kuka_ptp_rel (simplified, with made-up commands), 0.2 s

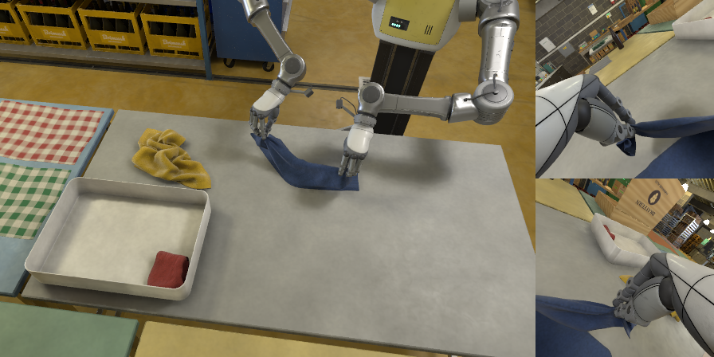R joints 73 71 -98 117 22 -68 116, 684 -335 112, 23 -4 -97, 88 -43 23, 0, tips 17 41 135, 26 54 136, 6 53 136, -11 51 132. L joints 71 24 -79 94 22 -83 100, 726 -44 113, 24 -4 -97, -96 -15 -23, 0, tips 17 -44 135, 24 -58 136, 2 -52 135, -12 -49 131. Torso joints 717. Base. Camera 1540 46 1065, -57 -24 -79, -40 92 1

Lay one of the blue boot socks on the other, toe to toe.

R: PTP_REL {A1 -1.22, A2 -0.41, A3 -1.20, A4 1.31, A5 2.61, A6 -0.04, A7 -0.54}
L: PTP_REL {A1 -1.95, A2 -0.18, A3 -0.57, A4 1.41, A5 2.61, A6 -1.12, A7 -0.13}
SET_torso({t1 -1.7})
